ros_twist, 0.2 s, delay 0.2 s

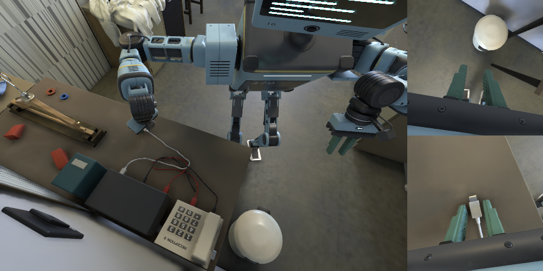R 302 -554 15, -20 -28 -94, -82 58 0, 27. L 455 119 134, 33 -3 -94, -9 -100 0, 27. Base. Camera 725 -286 669, -51 -2 -86, -2 100 -1

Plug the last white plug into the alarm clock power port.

right_twist: {linear: {x: 0.002, y: 0.000, z: 0.011}, angular: {x: 0.00, y: -0.01, z: 0.02}}
right_gripper: {position: 0.000}
left_twist: {linear: {x: 0.000, y: 0.000, z: 0.000}, angular: {x: 0.00, y: 0.00, z: 0.00}}
left_gripper: {position: 0.027}
cmd_vel: {linear: {x: 0.000, y: 0.000}, angular: {z: 0.00}}
